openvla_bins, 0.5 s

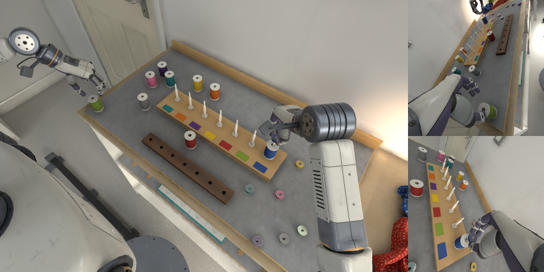R 202 1 646, 2 56 83, -10 -82 56, 16, tips 14 30 124, 24 62 126, 6 62 125, -10 43 56, -22 41 51. L -386 -151 806, 2 57 82, -99 10 -5, 43, tips 15 -17 125, 24 -76 125, 6 -76 125, -10 -40 66, -22 -40 60. Camera 672, -2 -57 -82

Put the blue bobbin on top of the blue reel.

128 128 128 128 128 128 5 128 128 128 128 128 128 128 128 128 128 128 128 128 128 128 123 129 135 128 128 128 116 128 128 128 128 128 128 128 128 128 128 128 128 128 128 128
